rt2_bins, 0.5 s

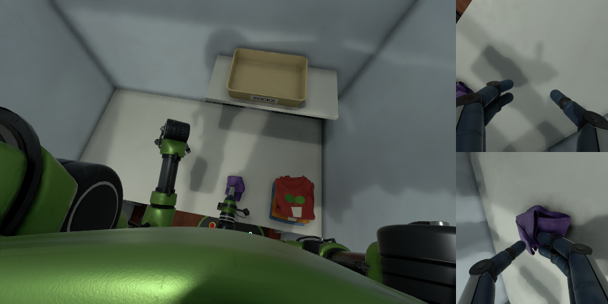R 288 30 53, 74 0 -67, -67 0 -74, 18, tips 0 -18 146, 12 17 146, -12 17 147. L 422 283 172, 0 0 -100, 74 67 0, 56, tips 0 37 146, 12 -36 147, -12 -36 147. Base. Camera 89 12 967, 39 7 -92, 19 -98 0

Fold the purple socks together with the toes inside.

0 110 128 131 128 148 128 218 128 128 128 128 128 128 128 128 128 128 128 128 128 128 128 142 128 128 128 128 128 128 128 128 128 128 128 128
